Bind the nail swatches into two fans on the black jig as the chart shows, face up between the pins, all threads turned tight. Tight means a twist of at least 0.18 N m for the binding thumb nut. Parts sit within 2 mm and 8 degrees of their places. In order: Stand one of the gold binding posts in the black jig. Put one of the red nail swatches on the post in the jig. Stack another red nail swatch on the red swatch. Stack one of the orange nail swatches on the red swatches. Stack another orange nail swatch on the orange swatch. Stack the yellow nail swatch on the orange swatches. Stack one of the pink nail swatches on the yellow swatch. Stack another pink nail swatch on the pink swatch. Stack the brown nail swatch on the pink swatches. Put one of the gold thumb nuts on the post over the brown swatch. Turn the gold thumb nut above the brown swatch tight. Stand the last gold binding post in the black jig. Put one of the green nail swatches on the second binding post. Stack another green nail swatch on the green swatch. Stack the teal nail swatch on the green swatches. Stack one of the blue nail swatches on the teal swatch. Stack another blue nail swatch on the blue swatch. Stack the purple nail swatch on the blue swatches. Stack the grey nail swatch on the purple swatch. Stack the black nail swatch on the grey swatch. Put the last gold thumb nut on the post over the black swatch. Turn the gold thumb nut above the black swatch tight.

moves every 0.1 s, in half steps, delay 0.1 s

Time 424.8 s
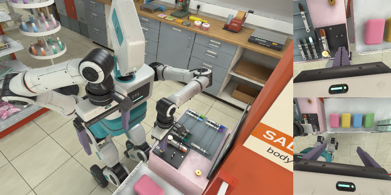C542 R473619333500600500428500431128e409587352 L527687368507600494440500420003e573623428

hold
hold
L502500502
L502492502
L502492500500490500500
L500496500500478500500
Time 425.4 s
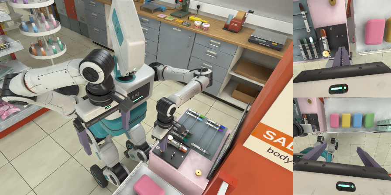C542 R473619333500600500428500431128e409587352 L528686368508600494440500420003e573623428

L500500502500474500500
L500500502500474500500
L500498502500476500500
L500498502500478500500
L500500502500486500500
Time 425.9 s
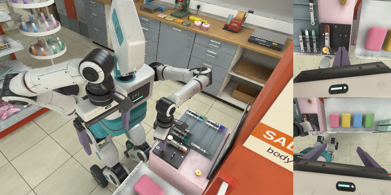C542 R473619333500600500428500431128e409587352 L528685369509600496462500408003e572621428

hold
hold
hold
hold
L500502500e498494502
L500506500
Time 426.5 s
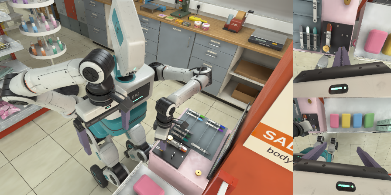C542 R473619333500600500428500431128e409587352 L528686369509600497466500406003e572621428

L500508500
L502508500
L502506500
L502508500
hold
hold
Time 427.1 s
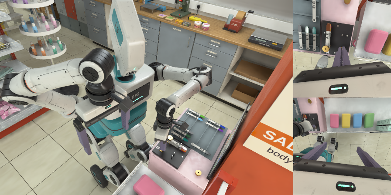C542 R473619333500600500428500431128e409587352 L528687369508600497466500406003e572621428

L502502500
L502498500
L502496500
L502498500
L500502500
L500506500
L500506500
